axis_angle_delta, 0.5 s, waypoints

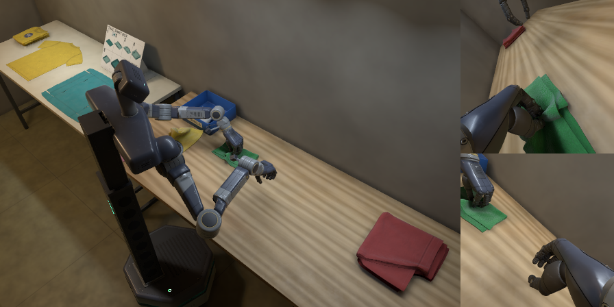R 466 -309 938, 5 2 -100, 94 34 5, 23, tips 15 28 124, 21 66 125, 4 66 126, -13 66 122, -27 68 110. L 509 16 821, 1 0 -100, -26 97 0, 4, tips 14 -33 125, 22 -51 126, 3 -53 126, -13 -49 123, -28 -49 109. Base. Camera -253 -1320 2305, 35 63 -69, 84 -53 -6

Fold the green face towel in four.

right position: 0.0 0.0 0.0; rotation: 0.04 0.68 0.73 0.7; gripper: 2.4; thumb: 0.0 -0.1 0.0; index: 0.0 0.0 0.0; middle: 0.0 0.1 0.0; ring: 0.0 0.0 0.0; little: 0.0 0.0 0.0
left position: -0.1 0.1 1.6; rotation: 0.38 0.91 0.15 0.2; gripper: 0.0; thumb: 0.5 -3.7 -1.6; index: -0.4 2.0 -0.9; middle: 0.1 1.0 -0.5; ring: 0.0 0.2 -0.1; little: 0.0 0.0 0.0
base: 0.0 0.0 0.0
